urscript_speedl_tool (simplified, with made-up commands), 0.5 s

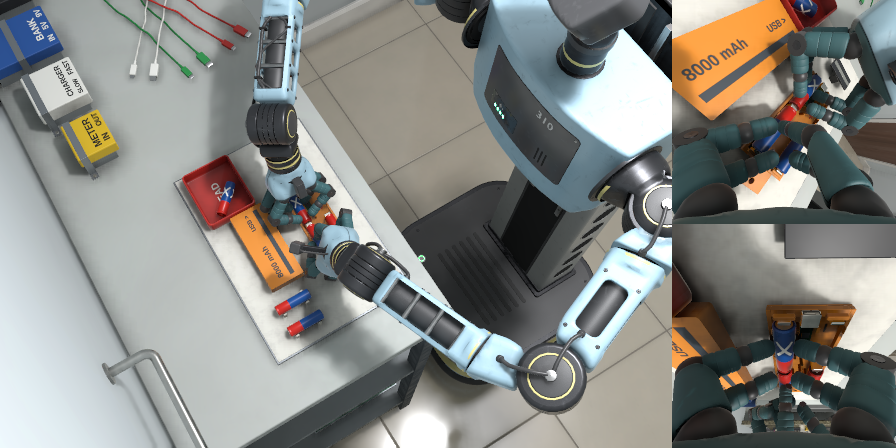R -72 1324 580, 19 93 -33, 86 1 51, 14, tips 19 -15 109, 19 15 109, -19 14 109, -19 -14 109. L -40 1302 530, -34 75 57, 23 -52 82, 0, tips 1 0 133, 19 -13 106, -19 -12 106, -19 12 105. Base. Camera 1340, -1 92 39, 100 1 0

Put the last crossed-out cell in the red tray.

right: speedl(in_tool([0.000, 0.000, 0.000, 0.00, 0.00, 0.00]), a=5)
right: rq_move(224)
right: set_thumb([0.000, -0.003, -0.001])
right: set_index([0.000, 0.003, 0.000])
right: set_middle([0.000, -0.016, 0.000])
right: set_ring([0.000, 0.015, 0.000])
left: speedl(in_tool([0.000, 0.000, 0.000, 0.00, 0.00, 0.00]), a=5)
left: rq_move(255)
left: set_thumb([0.000, -0.003, 0.000])
left: set_index([0.000, 0.000, 0.000])
left: set_middle([0.000, 0.000, 0.000])
left: set_ring([0.000, 0.000, 0.000])
set_base([0.000, 0.000, 0.000])
